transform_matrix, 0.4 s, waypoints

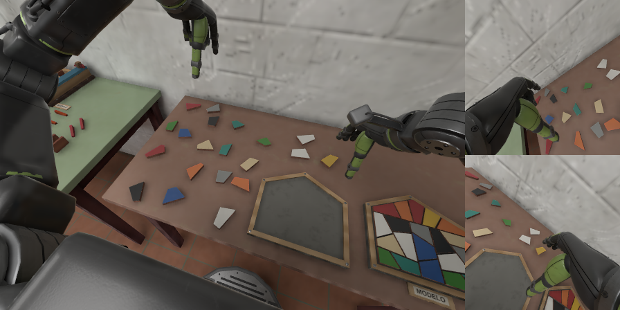R 451 -149 244, -1 8 -100, 99 10 0, 96, tips 15 -12 123, 21 106 124, 4 106 125, -13 107 122, -28 104 102. L 502 219 389, 0 0 -100, -100 0 0, 72, tips 15 12 123, 15 -105 124, 6 -44 75, -10 -40 66, -21 -39 60. Base. Camera 95 23 604, 58 19 -79, 31 -95 0
right matrix: -0.101 0.995 -0.009 0.451 0.991 0.101 0.082 -0.149 0.083 -0.001 -0.997 0.244; gripper: 0.096; thumb: 0.015 -0.012 0.123; index: 0.021 0.106 0.124; middle: 0.004 0.106 0.125; ring: -0.013 0.107 0.122; little: -0.028 0.104 0.102
left matrix: -0.001 -1.000 -0.002 0.502 -1.000 0.001 -0.002 0.219 0.002 0.002 -1.000 0.389; gripper: 0.072; thumb: 0.015 0.012 0.123; index: 0.015 -0.105 0.124; middle: 0.006 -0.044 0.075; ring: -0.010 -0.040 0.066; little: -0.021 -0.039 0.060
base: 0.000 0.000 0.000

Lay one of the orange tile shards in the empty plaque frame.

right matrix: -0.007 1.000 -0.008 0.451 1.000 0.007 -0.003 -0.220 -0.003 -0.008 -1.000 0.190
left matrix: -0.001 -1.000 -0.001 0.502 -1.000 0.001 -0.001 0.219 0.001 0.001 -1.000 0.390; index: 0.015 -0.106 0.124; middle: 0.006 -0.044 0.074; little: -0.021 -0.039 0.059
